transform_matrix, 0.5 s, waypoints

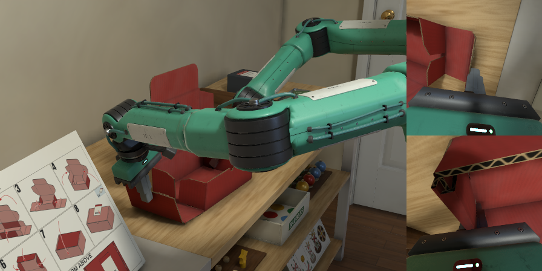R 627 16 25, 46 -6 -89, 14 99 0, 10. L 640 371 71, -4 -32 -95, 12 94 -32, 0. Base. Camera 19 1403 664, 40 -85 -35, -90 -43 2
right matrix: -0.879 0.138 0.456 0.627 0.125 0.990 -0.059 0.016 -0.459 0.005 -0.888 0.025; gripper: 0.010
left matrix: -0.991 0.125 -0.041 0.640 0.131 0.939 -0.317 0.371 -0.001 -0.319 -0.948 0.071; gripper: 0.000
base: 0.000 0.000 0.000

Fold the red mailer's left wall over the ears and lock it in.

right matrix: -0.871 0.138 0.471 0.628 0.123 0.990 -0.064 0.015 -0.475 0.003 -0.880 0.018; gripper: 0.009
left matrix: -0.990 0.138 -0.022 0.638 0.140 0.978 -0.156 0.353 0.000 -0.158 -0.987 0.029
